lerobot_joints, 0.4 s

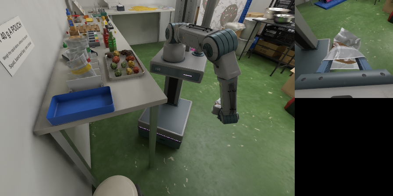R joints -37 76 18 92 24 57 25, 195 383 604, -82 0 -57, -1 100 1, 63. Torso joints 443. Base. Camera 938 191 1236, -69 -30 -66, -40 92 0
{"j1.pos": -36.7, "j2.pos": 75.9, "j3.pos": 17.6, "j4.pos": 92.0, "j5.pos": 24.4, "j6.pos": 56.6, "j7.pos": 25.3, "grip.pos": 57, "t1.pos": 443.2, "forward.pos": 0.0, "left.pos": 0.0, "turn_left.pos": 0.0}

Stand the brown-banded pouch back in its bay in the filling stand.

{"j1.pos": -36.6, "j2.pos": 75.1, "j3.pos": 17.6, "j4.pos": 92.6, "j5.pos": 24.5, "j6.pos": 56.7, "j7.pos": 25.2, "grip.pos": 58, "t1.pos": 481.0, "forward.pos": 0.0, "left.pos": 0.0, "turn_left.pos": 0.0}
